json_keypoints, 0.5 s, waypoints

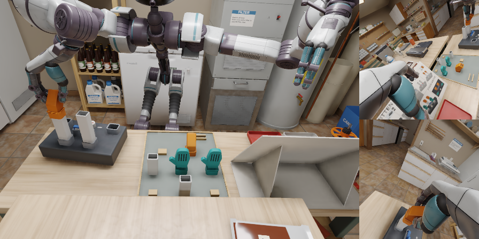R 750 -201 247, 2 -1 -100, 0 -100 1, 28, tips 21 33 153, 34 81 155, 9 82 155. L 621 573 354, 1 0 -100, -91 42 0, 119, tips 22 14 152, 30 -130 154, 6 -130 154. Base. Camera 1287 248 608, -80 -7 -59, -12 99 5
{"right": {"points": [748.6, -200.8, 367.3, 750.6, -177.4, 247.2, 750.4, -225.6, 247.4], "thumb": [21.1, 32.8, 153.0], "index": [33.9, 81.4, 154.7], "middle": [9.4, 81.5, 154.5]}, "left": {"points": [620.3, 573.1, 474.0, 558.0, 602.5, 353.7, 684.2, 544.4, 354.3], "thumb": [21.5, 13.7, 151.9], "index": [29.9, -129.7, 153.6], "middle": [5.8, -130.2, 154.5]}, "base": [0.0, 0.0, 0.000]}

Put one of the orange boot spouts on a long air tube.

{"right": {"points": [748.3, -200.9, 365.4, 750.2, -176.3, 245.3, 750.0, -226.6, 245.5], "thumb": [21.1, 31.8, 153.0], "index": [33.9, 82.4, 154.7], "middle": [9.4, 82.6, 154.5]}, "left": {"points": [620.2, 573.1, 474.1, 557.8, 602.5, 353.8, 684.1, 544.5, 354.4]}}
